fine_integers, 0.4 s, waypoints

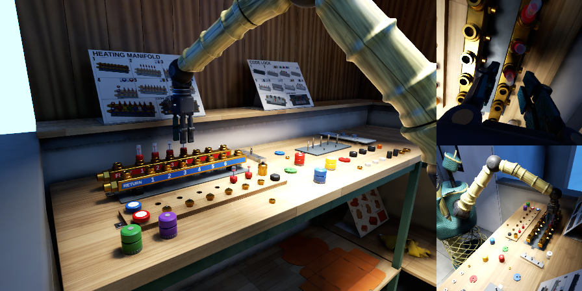R 738 -626 1018, 0 0 -100, 62 -79 0, 44. Base. Camera 555 281 1218, 6 -97 -25, -100 -6 0
73754,-62604,101847,-29678,-10249,-30,4441,0,0,0

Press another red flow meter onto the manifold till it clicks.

70720,-60487,110282,-29714,-10276,127,4441,15,1,-4
